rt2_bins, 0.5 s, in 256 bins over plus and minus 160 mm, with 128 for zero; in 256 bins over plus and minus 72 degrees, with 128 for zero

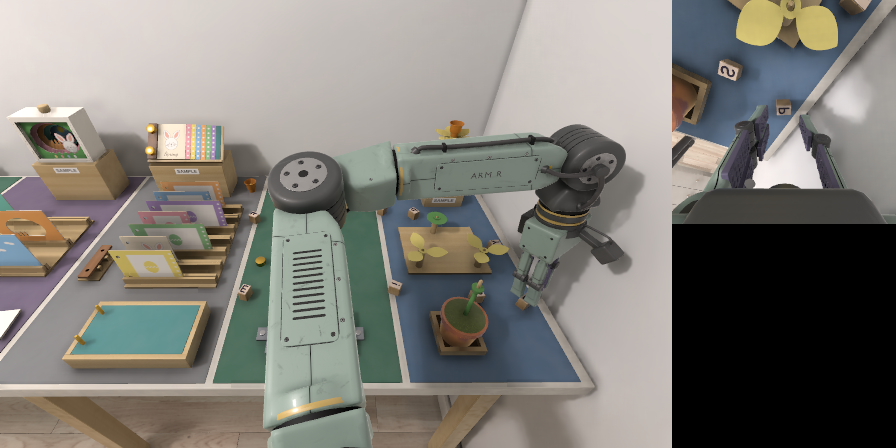R 632 -297 65, -6 -14 -99, 63 -77 7, 40. Base. Camera 240 11 513, 75 10 -66, 13 -99 0

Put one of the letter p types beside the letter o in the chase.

0 129 127 105 128 128 128 217 128 128 128
